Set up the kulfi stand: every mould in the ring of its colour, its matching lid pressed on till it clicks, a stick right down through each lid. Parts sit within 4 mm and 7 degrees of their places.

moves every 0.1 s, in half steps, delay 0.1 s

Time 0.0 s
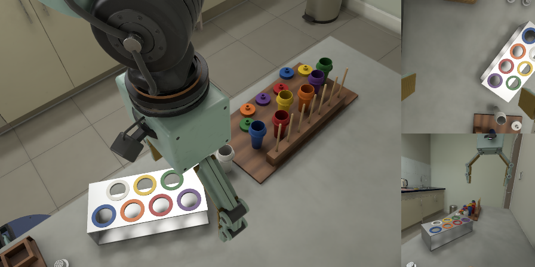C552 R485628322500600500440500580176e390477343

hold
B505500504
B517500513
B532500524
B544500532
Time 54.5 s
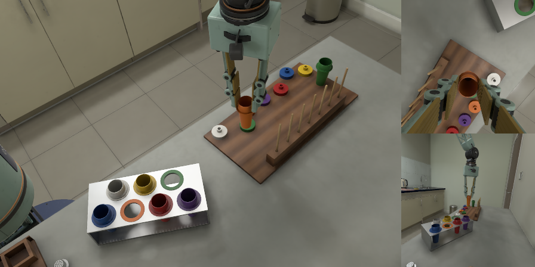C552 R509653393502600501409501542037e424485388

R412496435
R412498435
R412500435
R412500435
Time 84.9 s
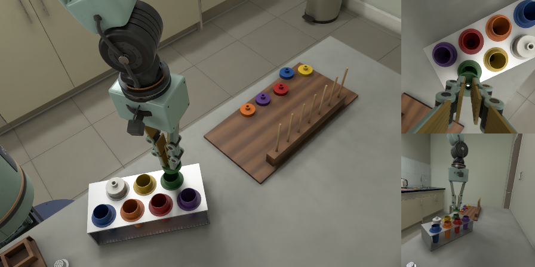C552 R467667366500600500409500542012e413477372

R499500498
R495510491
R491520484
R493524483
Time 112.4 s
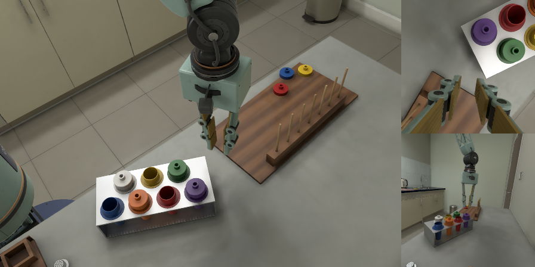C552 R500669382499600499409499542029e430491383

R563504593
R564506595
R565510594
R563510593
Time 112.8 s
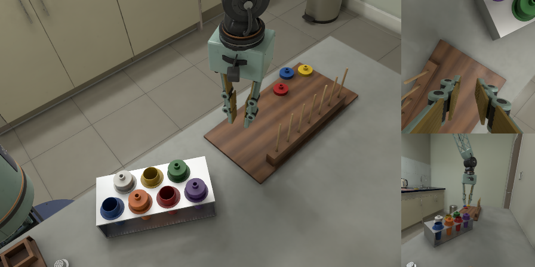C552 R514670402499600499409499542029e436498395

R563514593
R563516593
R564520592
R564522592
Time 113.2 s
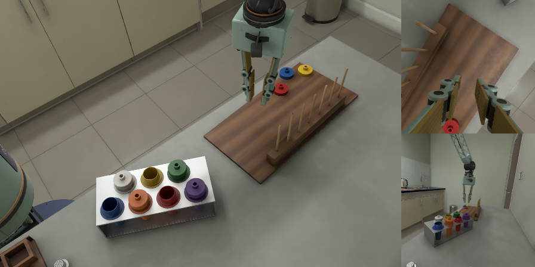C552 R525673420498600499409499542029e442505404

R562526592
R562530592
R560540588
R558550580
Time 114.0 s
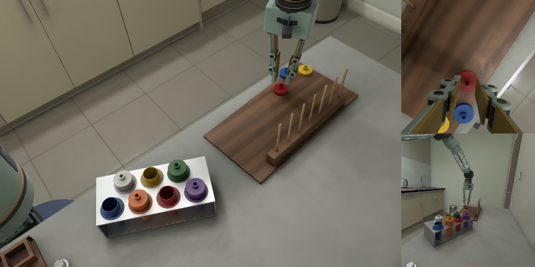C552 R546688451498600499409499542029e456534424

hold
hold
R499504498
R499514498
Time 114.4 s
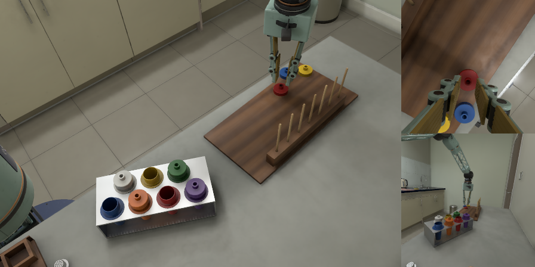C552 R547689451500600500409500542029e456534424

R501524497
R502530499
R500528500
R500520500
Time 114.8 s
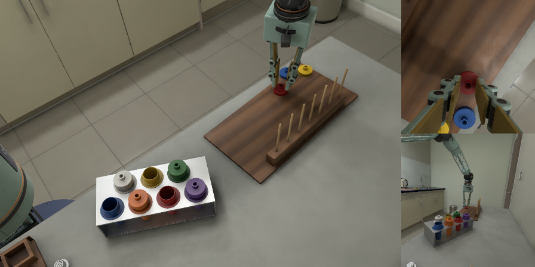C552 R547695451500600500409500542029e458538424

R500512500
R500506500
hold
R500500500502500499490
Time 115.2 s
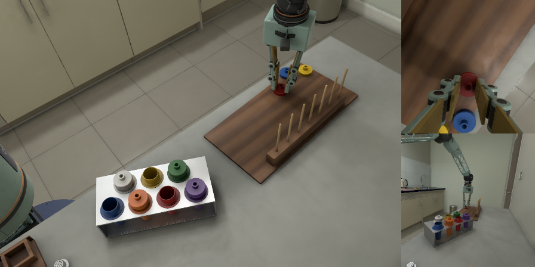C552 R547697451500600500409500542029e458539424

R500500500502500499480
hold
hold
hold
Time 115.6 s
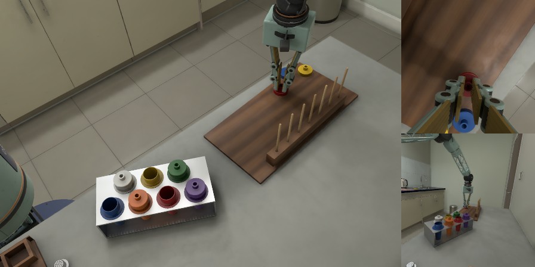C552 R547697451500600501409500542013e458538424

hold
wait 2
R496480497
R492458489
R475436471
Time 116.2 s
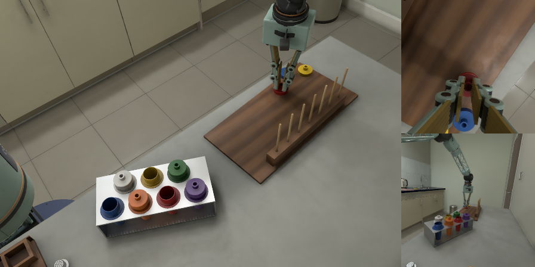C552 R546692450501600501409500542012e457534423

R461430453
R448432439
R443442429
R437454423
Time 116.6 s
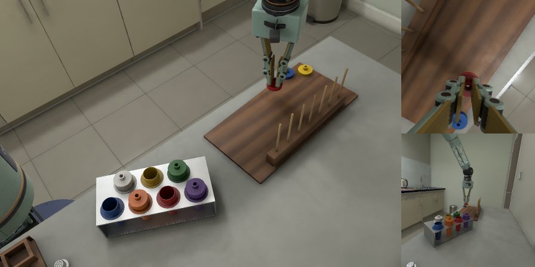C552 R538680440502600501409502542012e450521418

R434460422
R432466418
R432472418
R431476417
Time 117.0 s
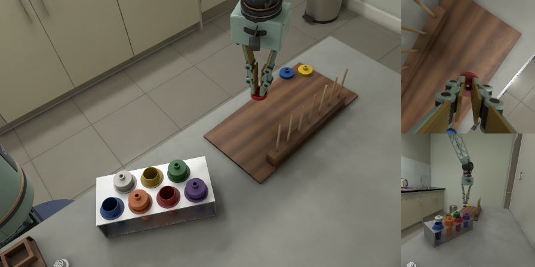C552 R524672423502600502409501542012e441505407

R431478417
R431482417
R431486417
R429490416
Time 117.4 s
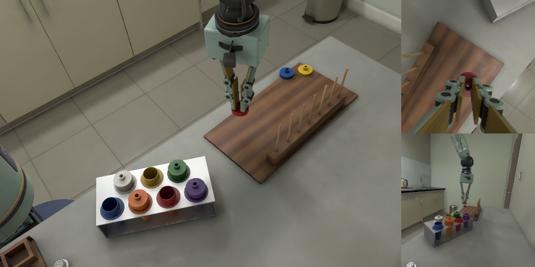C552 R509667406502600502409501542012e432494397

R429492416
R430494415
R430498415
R430500415
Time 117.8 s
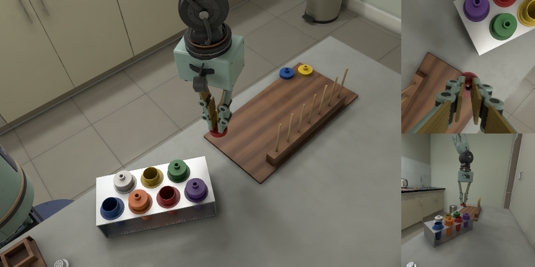C552 R492666386502600502409501542012e423484383

R429500416
R430500415
R428500414
R430502415496500505500
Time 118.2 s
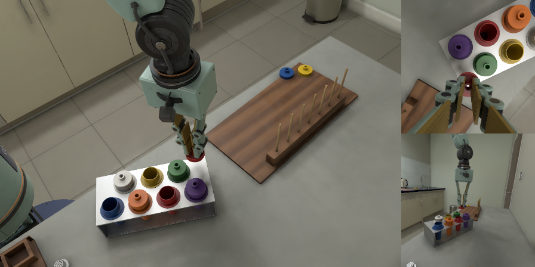C552 R477666368502600502409501542012e416479372

R433502420
R448506439
R465508457
R483506477
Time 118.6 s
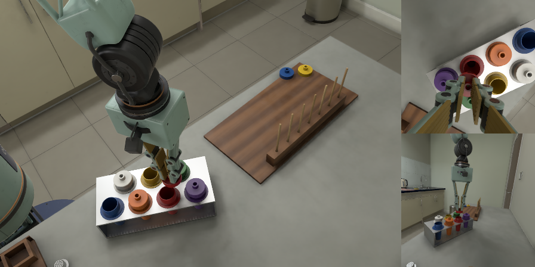C552 R466667355501600501409501542012e412477364

hold
hold
hold
R496510493
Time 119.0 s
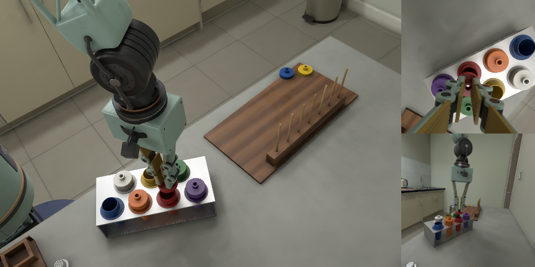C552 R466667354500600500409500542012e412477364

R492520486
R492524486
R495520491
R498518496
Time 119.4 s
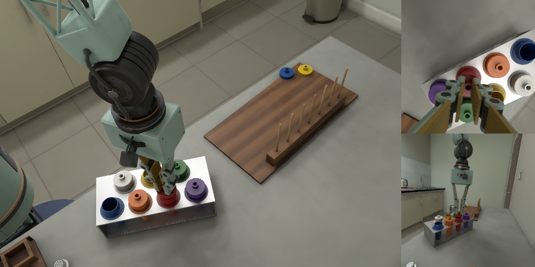C552 R464671351500600500409500542012e415480361

R499516498
R500514500
R500512500
hold
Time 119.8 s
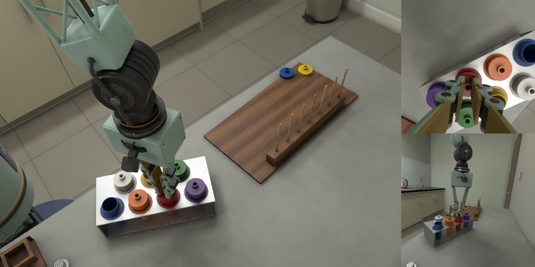C552 R464674351500600500409500542012e418482361

hold
hold
R500504500
R500506500
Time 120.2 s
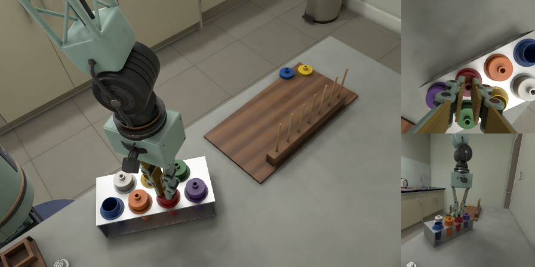C552 R464675351500600500409500542012e418482361

R500508500
R500510500
R500512500
R500514500
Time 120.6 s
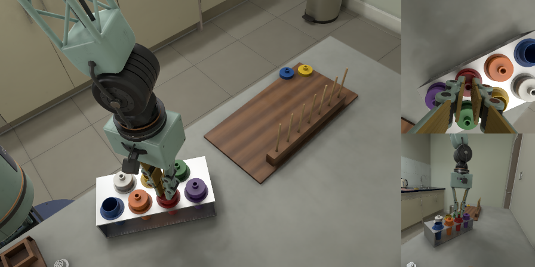C552 R464675351500600500409500542012e418482361

hold
hold
hold
R500500500
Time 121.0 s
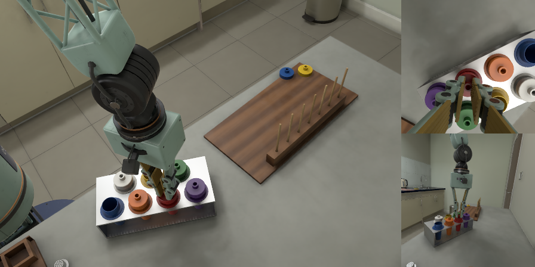C552 R464675351500600500409500542012e418482361

hold
hold
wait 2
R500500500500500500516
hold
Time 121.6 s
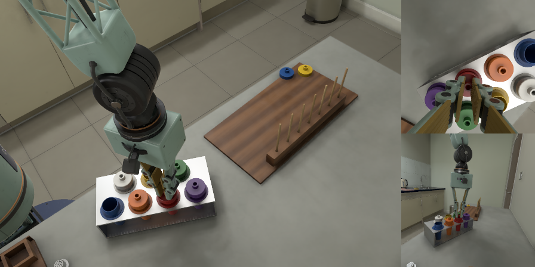C552 R464675351500600500409500542012e418482361

hold
hold
hold
hold
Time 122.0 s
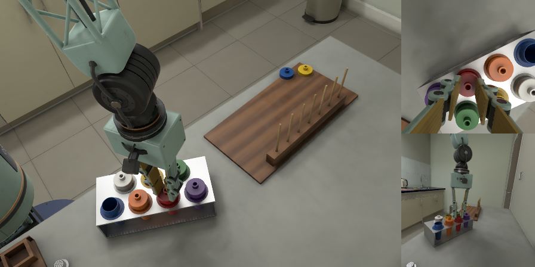C552 R464675351500600500409500542029e418482361

R500498500
R500484500
R506472506
R521470530500502500500
R541478553
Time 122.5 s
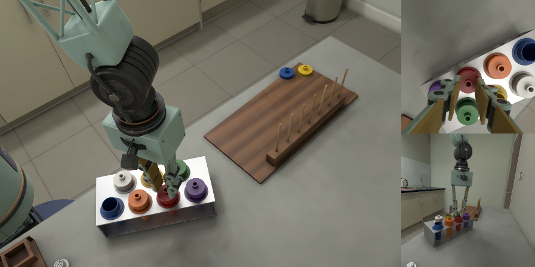C552 R465671352500600500409500542029e416480362

R557488574500504500500
R564496583
R568502586502504499500
R566502587502504499500
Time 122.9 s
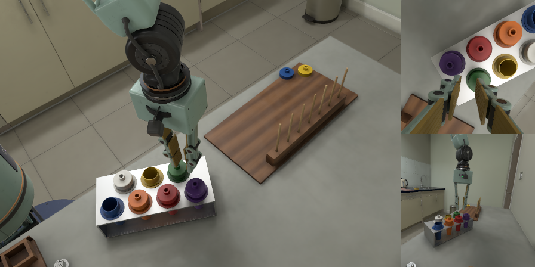C552 R479669370500600499411500545029e420482375

R566500587
R567500589504502498500
R567502589504504498500
R569502588504504498500
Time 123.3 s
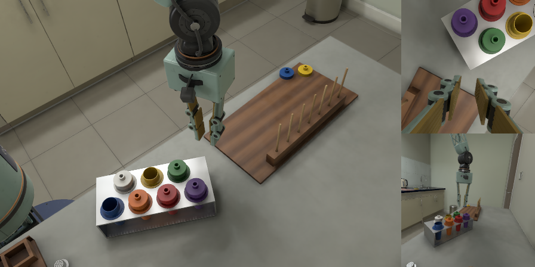C552 R493669389499600499412499547029e427488387

R569500588503504496500
R569502588503504496500
R567504589
R566506587503504496500
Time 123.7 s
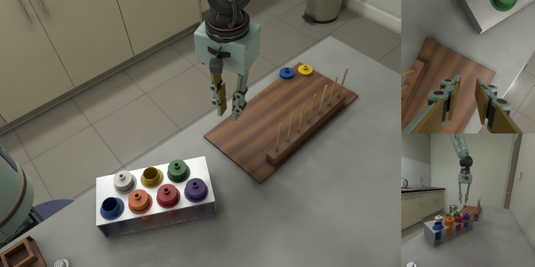C552 R507669408499600499413499549029e433495398

R566506587503504496500
R569508588
R569512588503502496500
R568514586503504496500
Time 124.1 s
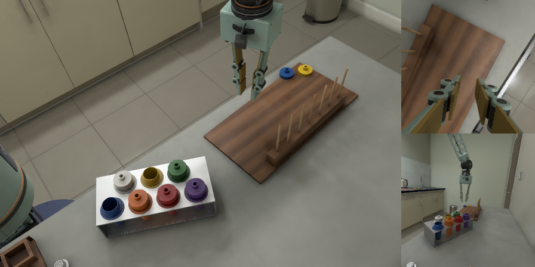C552 R520670424499600499414500551029e438501406

R566516587503504496500
R568518586503504496500
R567520584503504496500
R566524582
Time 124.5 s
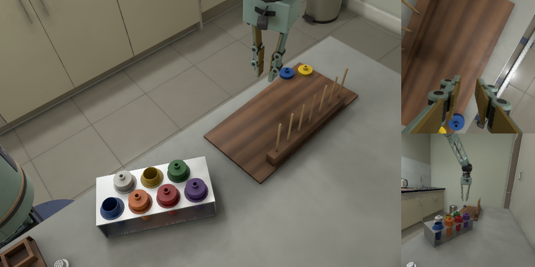C552 R536674445498600498416500554029e447517420

R564530583504502495500
R564536583504504495500
R563546577503504496500
R555554568503502496500
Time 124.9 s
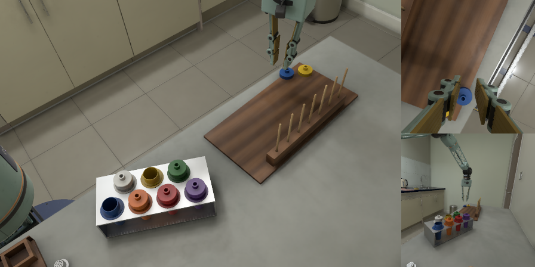C552 R549681463498600499417499556029e455535430

R538552545
R520542523
R508522510
R503508501503502496500
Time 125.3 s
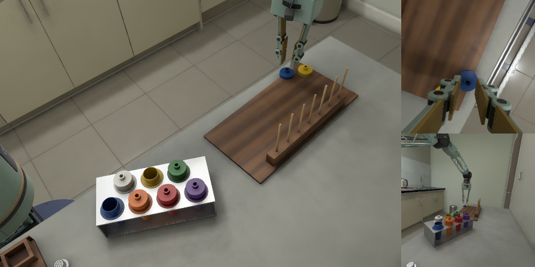C552 R554689469499600499417499556029e459547434

R501500497
hold
hold
R500502500
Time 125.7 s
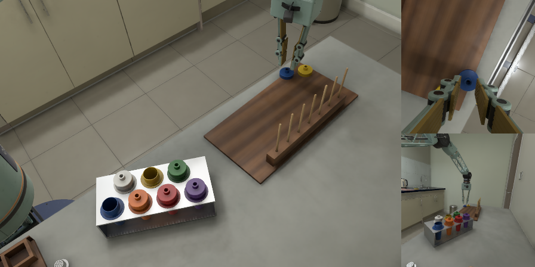C552 R554689469500600500418500557029e458546434

R500512500
R500524500
R500530500
R500528500
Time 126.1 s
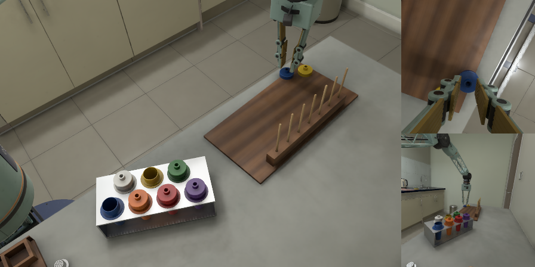C552 R554694469500600500418500557029e459548434

R500520500
R500512500
hold
hold
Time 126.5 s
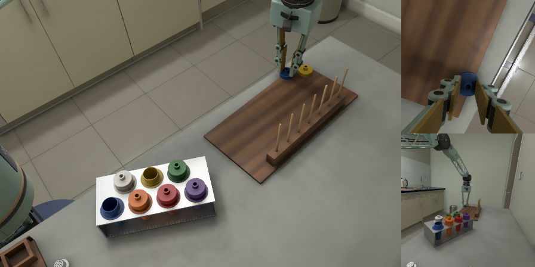C552 R554697469500600500418500557029e460550435

R500500500502500499480
hold
hold
hold
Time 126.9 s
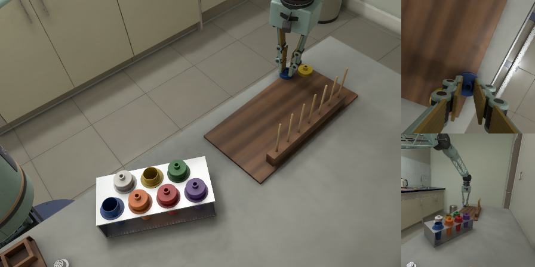C552 R554697469500600501418500557013e460549434

hold
hold
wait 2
R495480496
R486458487
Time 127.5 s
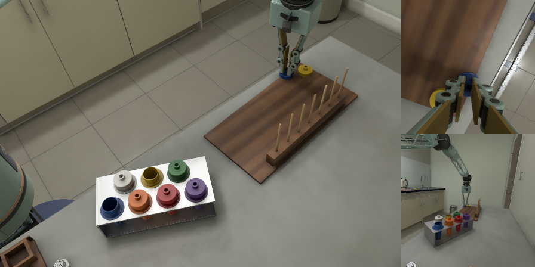C552 R554696469500600501418500557012e459548434

R466436466
R448436447498500501500
R434440434
R428450428
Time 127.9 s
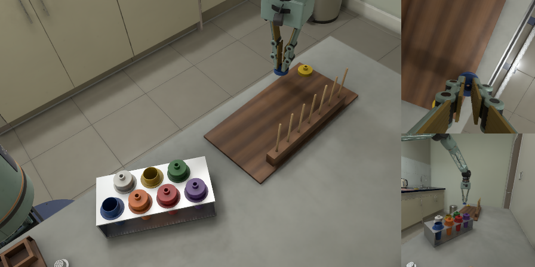C552 R544682459503600501418502557012e452528428

R426460424
R424466423
R421470423
R421474423
